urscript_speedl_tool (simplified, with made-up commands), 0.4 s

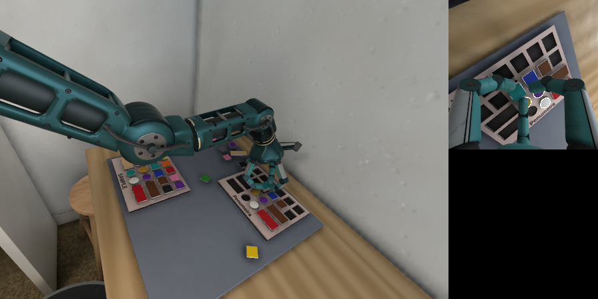R 188 441 446, 22 92 -32, -46 -19 -86, 27, tips 0 -23 137, 16 9 135, -21 12 137. Base. Camera 476, 7 58 81, 99 -12 0

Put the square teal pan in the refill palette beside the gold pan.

speedl(in_tool([-0.006, -0.004, 0.012, 0.04, 0.01, -0.04]), a=5)
rq_move(233)
set_thumb([0.000, 0.000, 0.000])
set_index([0.000, 0.000, 0.000])
set_middle([0.000, 0.000, 0.000])
set_base([0.000, 0.000, 0.000])
